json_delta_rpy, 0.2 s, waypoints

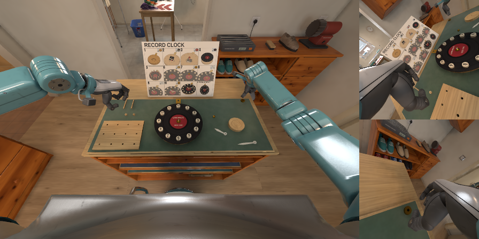R 640 -391 61, 1 0 -100, 59 -81 0, 20, tips 17 23 106, 17 71 108, 6 43 74. L 466 246 176, 0 0 -100, -87 49 0, 15, tips 17 -26 106, 17 -68 108, 6 -44 74. Base. Head 0 55. Camera 121 0 551, 57 0 -82, 0 -100 0

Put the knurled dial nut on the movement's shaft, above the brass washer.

{"right": {"position": {"x": -0.1, "y": -2.0, "z": -33.4}, "grip": 0.21, "thumb": {"thumb_x": 0.0, "thumb_y": -0.1, "thumb_z": 0.0}, "index": {"index_x": 0.0, "index_y": 0.2, "index_z": 0.1}, "middle": {"middle_x": 0.0, "middle_y": 0.0, "middle_z": 0.1}}, "left": {"position": {"x": 0.0, "y": -0.1, "z": -0.1}, "rotation": {"roll": -0.1, "pitch": 0.1, "yaw": 0.6}, "thumb": {"thumb_x": 0.8, "thumb_y": 0.2, "thumb_z": 0.1}, "index": {"index_x": -0.1, "index_y": 0.1, "index_z": 0.0}, "middle": {"middle_x": 0.0, "middle_y": -0.3, "middle_z": -0.1}}, "base": {"forward": -0.4, "left": -0.7, "turn_left": 0.0}, "head": {"pan": -0.2, "tilt": 0.1}}
